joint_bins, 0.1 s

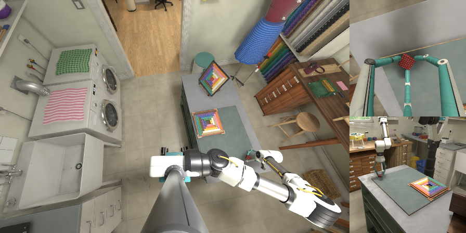R joints 65 121 -120 113 80 -37 -62, 53 -679 34, 0 0 -100, 57 82 0, 43, tips 0 -28 199, 24 14 199, -24 14 199. Torso joints 485. Base. Camera 27 -14 1164, 36 0 -93, -1 -100 -1

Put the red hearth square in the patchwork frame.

128 131 134 135 126 122 131 41 128 128 128 128 128 128 128 128 128 128 128 128 128
